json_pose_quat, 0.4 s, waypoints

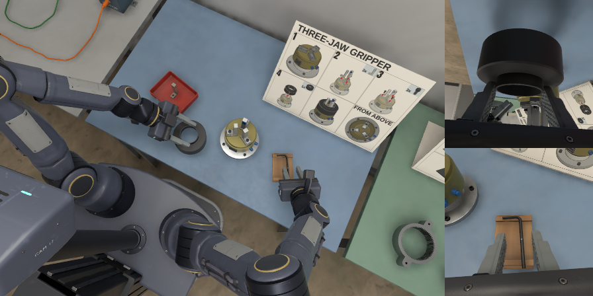R 386 -349 953, 61 35 -71, 51 -86 1, 33. L 336 -10 988, 16 -72 -68, 98 21 0, 59. Base. Camera 120 -241 1915, 23 12 -96, 46 -89 0
{"right": {"position": [0.386, -0.349, 0.953], "rotation": [0.096, -0.891, -0.244, -0.370], "gripper": 0.033}, "left": {"position": [0.336, -0.010, 0.988], "rotation": [0.313, 0.575, 0.713, -0.252], "gripper": 0.059}, "base": [0.000, 0.000, 0.000]}

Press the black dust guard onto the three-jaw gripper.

{"right": {"position": [0.331, -0.361, 1.033], "rotation": [0.103, -0.892, -0.242, -0.369], "gripper": 0.059}, "left": {"position": [0.359, -0.054, 1.078], "rotation": [0.313, 0.576, 0.711, -0.252], "gripper": 0.049}}
